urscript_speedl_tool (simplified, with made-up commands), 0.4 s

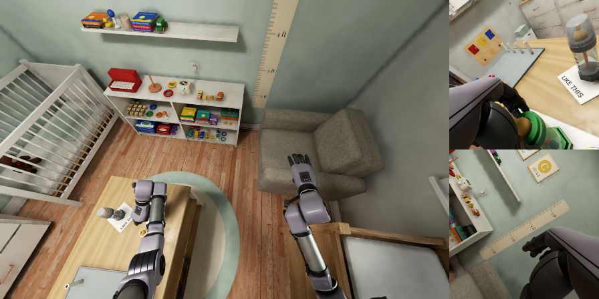R 316 637 248, 30 82 49, -19 -45 87, 96, tips 15 -12 123, 26 105 124, 5 106 125, -16 106 122, -40 102 103. L -428 876 91, 1 100 0, 48 -1 88, 50, tips 16 -14 125, 23 -79 126, 5 -79 126, -11 -41 63, -27 -38 57. Base. Camera 1800, 0 87 49, 100 0 0

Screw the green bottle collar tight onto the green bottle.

right: speedl(in_tool([0.000, 0.000, 0.000, 0.00, 0.00, 0.00]), a=5)
right: rq_move(0)
right: set_thumb([0.000, 0.000, 0.000])
right: set_index([0.000, 0.000, 0.000])
right: set_middle([0.000, 0.000, 0.000])
right: set_ring([0.000, 0.000, 0.000])
right: set_little([0.000, 0.000, 0.000])
left: speedl(in_tool([-0.001, 0.004, 0.002, -0.01, -0.01, 1.81]), a=5)
left: rq_move(133)
left: set_thumb([0.000, 0.000, 0.000])
left: set_index([0.000, 0.000, 0.000])
left: set_middle([0.000, 0.000, 0.000])
left: set_ring([0.000, 0.000, 0.000])
left: set_little([0.000, 0.000, 0.000])
set_base([0.000, 0.000, 0.000])
